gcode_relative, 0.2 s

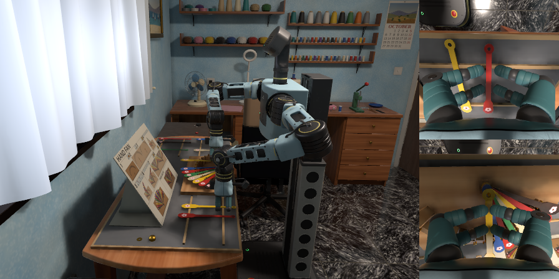R 331 30 82, 0 13 -99, 1 99 13, 1, tips 19 -9 108, 19 9 108, -19 9 108, -19 -9 108. L 299 393 44, 0 0 -100, -1 100 0, 13, tips 19 15 109, 19 -15 109, -19 -15 109, -19 14 109. Base. Camera 320 1376 662, 3 -95 -32, -100 -3 1

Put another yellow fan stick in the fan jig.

T1 G91 G1 X-0.3 Y-1.1 Z-3.0 A0.0 B0.0 C0.0 S0.3
T2 G91 G1 X0.0 Y0.0 Z0.0 A0.0 B0.0 C0.0 S13.4
